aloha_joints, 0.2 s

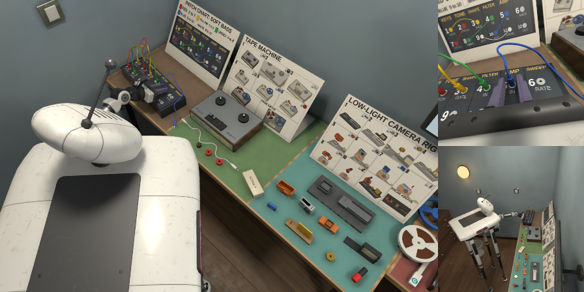R joints -68 76 86 106 82 34 22, 846 -32 74, 60 -69 -41, -76 -65 0, 24. Torso joints 511. Base. Camera -247 -257 1129, 58 -2 -82, -5 -100 -1
[-1.180, 1.327, 1.505, 1.849, 1.438, 0.585, 0.384, 0.22, 0.511, 0.000, 0.000, 0.000]

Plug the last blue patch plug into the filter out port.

[-1.203, 1.327, 1.499, 1.866, 1.426, 0.595, 0.391, 0.22, 0.511, 0.000, 0.000, 0.000]
